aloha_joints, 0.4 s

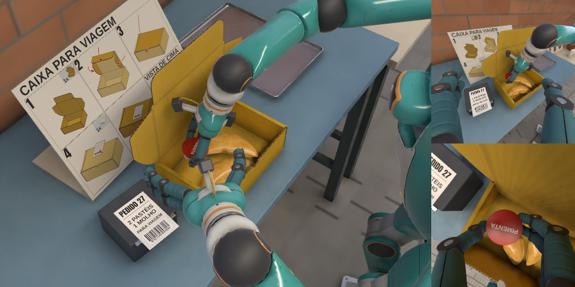R joints 90 12 -60 68 -123 85 -35, 555 111 108, 30 10 -95, 25 -97 -2, 47, tips 0 -32 145, 12 31 147, -12 32 147. L joints 29 58 21 109 -76 74 -118, 487 294 311, 51 -76 -39, -82 -57 3, 126, tips 0 75 145, 12 -74 147, -12 -74 147. Torso joints 465. Base. Camera 313 773 1013, 18 -60 -78, -96 -29 0
[0.499, 1.020, 0.363, 1.899, -1.333, 1.300, -2.062, 1.00, 0.000, 0.075, 0.145, 0.012, -0.074, 0.147, -0.012, -0.074, 0.147, 1.572, 0.215, -1.052, 1.183, -2.141, 1.487, -0.607, 0.37, 0.000, -0.032, 0.145, 0.012, 0.031, 0.147, -0.012, 0.032, 0.147, 0.465, 0.000, 0.000, 0.000]

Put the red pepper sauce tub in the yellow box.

[0.498, 1.019, 0.364, 1.898, -1.333, 1.301, -2.064, 1.00, 0.000, 0.075, 0.145, 0.012, -0.074, 0.147, -0.012, -0.074, 0.147, 1.582, 0.198, -1.054, 1.150, -2.140, 1.479, -0.618, 0.25, 0.000, -0.025, 0.144, 0.012, 0.024, 0.146, -0.012, 0.027, 0.146, 0.465, 0.000, 0.000, 0.000]
